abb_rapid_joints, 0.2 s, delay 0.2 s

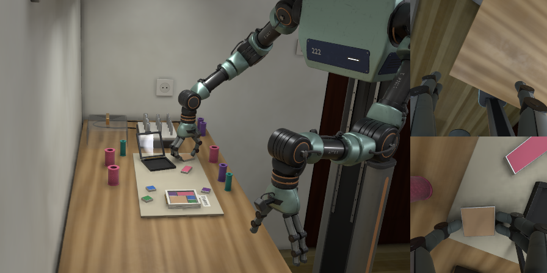R joints -29 53 82 57 -56 -11, 251 -553 19, 0 0 -100, 100 6 0, 55, tips 0 -37 135, 12 35 135, -12 35 135. L joints 24 0 77 0 -101 90, 544 237 144, 0 0 -100, 0 -100 0, 126, tips 0 75 145, 12 -74 147, -12 -74 147. Torso joints 879. Base. Camera 1273 877 717, -58 -75 -33, -80 59 7
T_ROB_R: MoveAbsJ [-29.2,52.6,81.8,56.7,-55.7,-11.2], vmax, fine, tool0;
T_ROB_R: g_MoveTo 54.8;
T_ROB_R: Set_thumb [0.0,-36.6,134.6];
T_ROB_R: Set_index [11.5,35.3,135.4];
T_ROB_R: Set_middle [-11.5,35.3,135.4];
T_ROB_L: MoveAbsJ [23.9,0.0,77.2,0.0,-101.1,90.1], vmax, fine, tool0;
T_ROB_L: g_MoveTo 126.1;
T_ROB_L: Set_thumb [0.0,75.2,145.4];
T_ROB_L: Set_index [11.5,-74.1,146.5];
T_ROB_L: Set_middle [-11.5,-74.1,146.5];
Set_torso [879.5];
Set_base [0.0,0.0,0.0];

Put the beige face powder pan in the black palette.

T_ROB_R: MoveAbsJ [-28.7,52.2,81.2,56.6,-55.9,-11.6], vmax, fine, tool0;
T_ROB_R: g_MoveTo 49.4;
T_ROB_R: Set_thumb [0.0,-31.7,129.6];
T_ROB_R: Set_index [11.5,30.4,130.4];
T_ROB_R: Set_middle [-11.5,30.4,130.4];
Set_base [-0.1,0.0,0.0];
